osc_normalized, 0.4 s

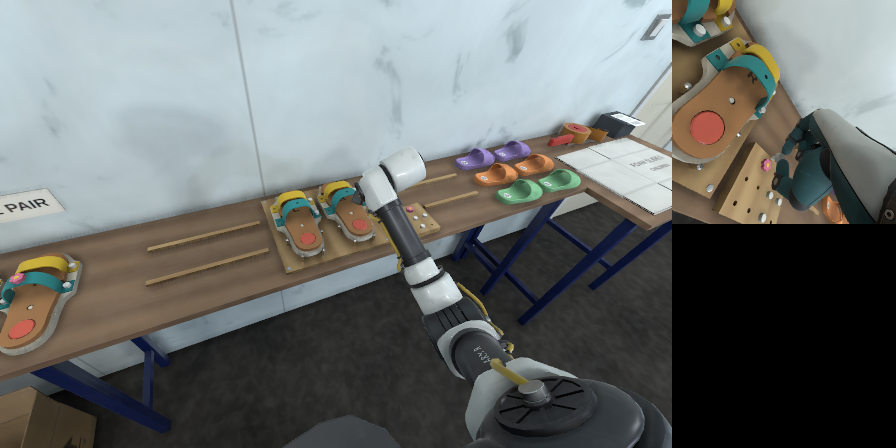R 542 -482 91, -4 -41 -91, 99 -12 0, 1, tips 17 34 106, 19 57 107, 6 44 67, -10 41 60, -22 40 54. Base. Head -30 40. Camera 111 -48 583, 60 -38 -71, -49 -87 4

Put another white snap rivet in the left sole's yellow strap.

[0.328, 0.483, 0.051, 0.005, 0.000, -0.016, 0.99, 0.000, 0.000, 0.000, 0.000, 0.000, 0.000, 0.000, 0.000, 0.000, 0.000, 0.000, 0.000, 0.000, 0.000, 0.000, 0.000, 0.000, 0.000, 0.000, 0.000]
